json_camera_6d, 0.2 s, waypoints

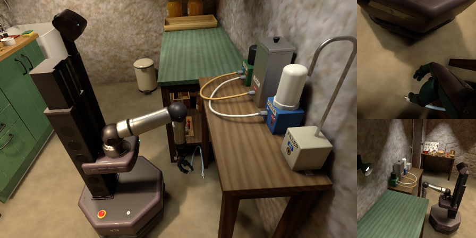R 73 354 1454, 67 71 21, -65 43 63, 41, tips 15 19 124, 24 74 125, 7 75 126, -10 40 66, -21 39 60. Base. Camera 1402, -7 -78 -62
{"arm": {"position": [0.073, 0.354, 1.454], "rotation": [-0.354, 0.562, -0.747, -0.647, 0.429, 0.630], "gripper": 0.041, "thumb": [0.015, 0.019, 0.124], "index": [0.024, 0.074, 0.125], "middle": [0.007, 0.075, 0.126], "ring": [-0.010, 0.040, 0.066], "little": [-0.021, 0.039, 0.060]}, "base": [0.000, 0.000, 0.000]}

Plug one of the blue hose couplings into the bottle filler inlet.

{"arm": {"position": [0.119, 0.371, 1.472], "rotation": [-0.344, 0.551, -0.760, -0.682, 0.410, 0.606], "gripper": 0.041, "thumb": [0.015, 0.018, 0.124], "index": [0.024, 0.075, 0.125], "middle": [0.006, 0.075, 0.125], "ring": [-0.010, 0.040, 0.065], "little": [-0.021, 0.039, 0.060]}, "base": [0.000, 0.000, 0.000]}
